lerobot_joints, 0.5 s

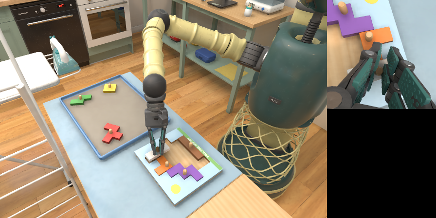R joints 122 51 61 102 109 52 -3, 826 -211 69, 37 38 -85, 73 -69 0, 13. Torso joints 392. Base. Camera 1201 143 732, -56 -49 -67, -66 75 0
{"j1.pos": 121.9, "j2.pos": 51.5, "j3.pos": 61.2, "j4.pos": 101.9, "j5.pos": 109.5, "j6.pos": 51.6, "j7.pos": -2.6, "grip.pos": 11, "t1.pos": 391.8, "forward.pos": 0.0, "left.pos": 0.0, "turn_left.pos": 0.0}

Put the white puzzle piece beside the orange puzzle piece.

{"j1.pos": 121.4, "j2.pos": 51.6, "j3.pos": 60.8, "j4.pos": 102.2, "j5.pos": 108.9, "j6.pos": 50.8, "j7.pos": -2.5, "grip.pos": 0, "t1.pos": 391.8, "forward.pos": -0.1, "left.pos": 0.0, "turn_left.pos": 0.0}
